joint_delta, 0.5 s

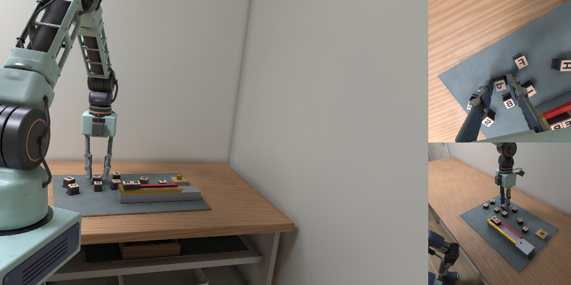R joints -9 38 4 97 -4 45 -8, 539 103 41, 0 -1 -100, 38 -93 1, 34. Torso joints 346. Camera -541 -471 482, 95 20 -25, 23 -96 12

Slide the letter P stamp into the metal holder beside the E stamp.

R500500500500500500500479
